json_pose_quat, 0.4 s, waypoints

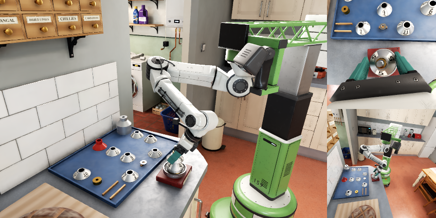R 661 -5 111, 37 -40 -84, -74 -67 0, 72. Base. Camera 1120 692 689, -46 -79 -40, -87 50 1
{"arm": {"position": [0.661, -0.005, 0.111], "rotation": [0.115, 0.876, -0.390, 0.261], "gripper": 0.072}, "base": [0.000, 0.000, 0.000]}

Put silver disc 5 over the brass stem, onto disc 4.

{"arm": {"position": [0.661, -0.005, 0.080], "rotation": [0.117, 0.877, -0.390, 0.257], "gripper": 0.088}}
